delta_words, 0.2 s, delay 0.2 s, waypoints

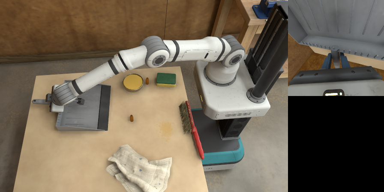R -413 962 637, -52 78 35, -2 39 -92, 28. Camera 1014, 0 82 57, 100 0 0

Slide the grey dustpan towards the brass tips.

R right 4 down 6 away 7 cw 4 tipleft 1 close 28
